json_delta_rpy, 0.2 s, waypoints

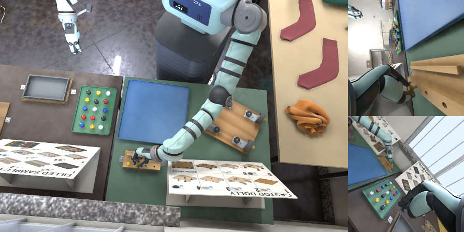R 473 -297 212, 14 9 -99, 81 57 17, 0, tips 9 36 102, 19 38 104, 2 42 106. L 714 135 48, 68 -3 -73, 5 100 0, 3, tips 13 -27 104, 13 -49 106, 5 -37 56. Base. Camera 779 283 1065, -31 -12 -94, -52 85 6

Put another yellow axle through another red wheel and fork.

{"right": {"position": {"x": 0.0, "y": 0.5, "z": 0.1}, "rotation": {"roll": 0.3, "pitch": 0.2, "yaw": 0.6}, "thumb": {"thumb_x": 0.0, "thumb_y": 0.5, "thumb_z": -0.1}, "index": {"index_x": -0.2, "index_y": -0.7, "index_z": -0.3}, "middle": {"middle_x": 0.2, "middle_y": -1.1, "middle_z": -0.1}}, "left": {"position": {"x": -0.5, "y": 0.2, "z": 22.9}, "grip": 0.01, "thumb": {"thumb_x": 0.1, "thumb_y": -5.8, "thumb_z": -1.6}, "index": {"index_x": 1.1, "index_y": 8.0, "index_z": -2.6}, "middle": {"middle_x": 0.0, "middle_y": 0.1, "middle_z": -1.0}}, "base": {"forward": 0.0, "left": 0.1, "turn_left": 0.0}}
